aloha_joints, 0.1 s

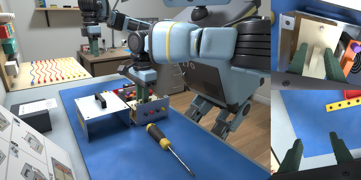R joints 138 38 -87 87 -76 105 -129, 547 -221 200, 0 0 -100, -1 100 0, 50. L joints 133 29 -98 105 -80 86 -104, 478 98 76, 0 0 -100, 1 -100 0, 32. Torso joints 358. Base. Camera 768 583 365, -44 -80 -40, -88 48 -1
[2.323, 0.507, -1.703, 1.840, -1.391, 1.498, -1.822, 0.29, 2.414, 0.661, -1.523, 1.519, -1.333, 1.824, -2.254, 0.45, 0.358, 0.000, 0.000, 0.000]

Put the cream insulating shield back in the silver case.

[2.331, 0.508, -1.695, 1.837, -1.381, 1.507, -1.823, 0.29, 2.415, 0.661, -1.523, 1.520, -1.333, 1.824, -2.254, 0.45, 0.358, 0.000, 0.000, 0.000]
